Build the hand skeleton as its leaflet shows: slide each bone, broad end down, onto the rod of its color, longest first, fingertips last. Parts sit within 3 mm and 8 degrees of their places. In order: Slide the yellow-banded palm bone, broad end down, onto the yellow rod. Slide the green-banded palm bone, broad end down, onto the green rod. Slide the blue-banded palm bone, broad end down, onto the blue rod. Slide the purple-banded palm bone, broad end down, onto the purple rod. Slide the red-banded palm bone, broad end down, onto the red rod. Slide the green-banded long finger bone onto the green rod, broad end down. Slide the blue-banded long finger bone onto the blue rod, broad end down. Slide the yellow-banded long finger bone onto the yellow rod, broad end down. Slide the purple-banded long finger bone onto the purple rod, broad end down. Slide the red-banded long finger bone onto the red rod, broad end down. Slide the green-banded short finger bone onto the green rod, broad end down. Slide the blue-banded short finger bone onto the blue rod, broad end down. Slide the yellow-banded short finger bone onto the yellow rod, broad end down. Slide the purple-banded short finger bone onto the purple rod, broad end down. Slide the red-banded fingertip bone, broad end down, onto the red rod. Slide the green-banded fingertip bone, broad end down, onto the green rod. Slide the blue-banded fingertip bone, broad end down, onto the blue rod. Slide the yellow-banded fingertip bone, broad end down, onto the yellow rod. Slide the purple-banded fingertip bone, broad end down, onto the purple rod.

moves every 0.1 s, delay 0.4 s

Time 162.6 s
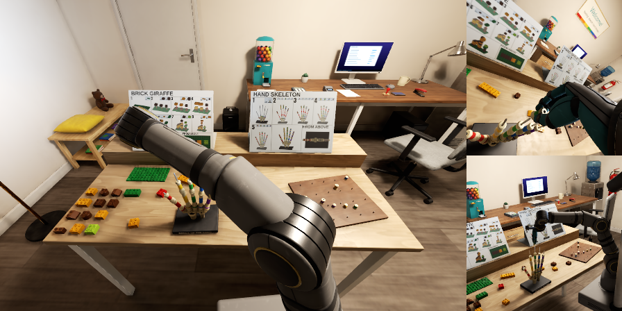C538 R466588356494599509556496583004t512531605i520547605m505548606e519555281

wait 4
R502499501t500506498i500498500m500496499
hold
hold
R501502502494499497500
R500505503488499493500
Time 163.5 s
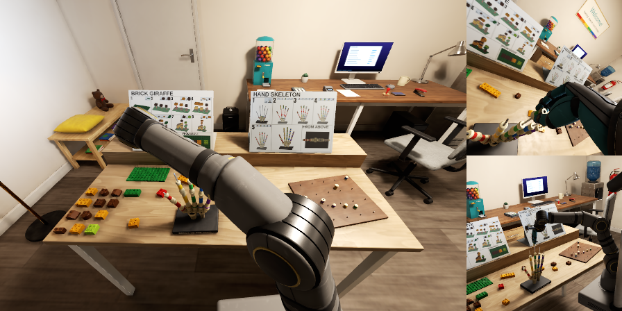C538 R466588356494599509556496583004t512531605i520547605m505548606e519555281

R500508504488499493500
R500509503493500496500
R501513501
R501517500
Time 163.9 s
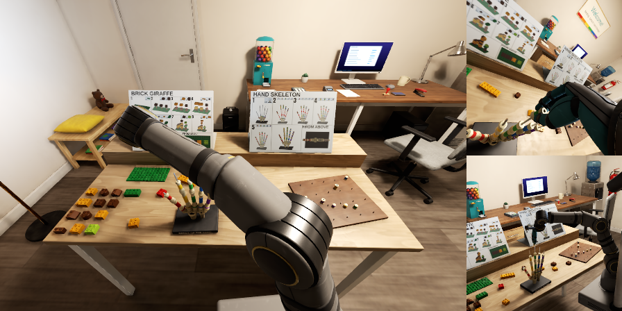C538 R466588356495600506555497583004t512531605i520548605m505549606e518556282

R501523500
R501525500
R502521501
R502514501
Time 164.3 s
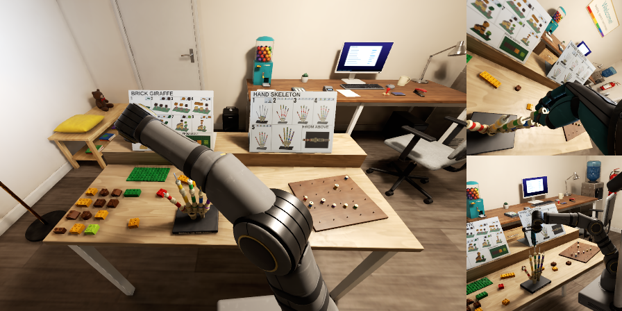C538 R466593356500600497555502583004t512531605i520548605m505549606e515558286

hold
hold
R501501501
hold
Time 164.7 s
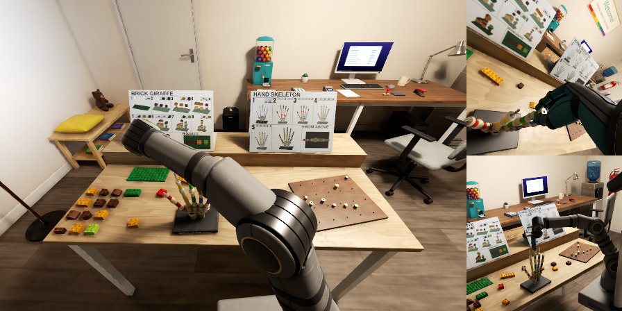C538 R466600356500600498555502583004t512530605i520547605m505548606e516558285

hold
Rt501505499m500497499
Rt500502500i500499500m500499500
Rt500499500i500501500m500501500
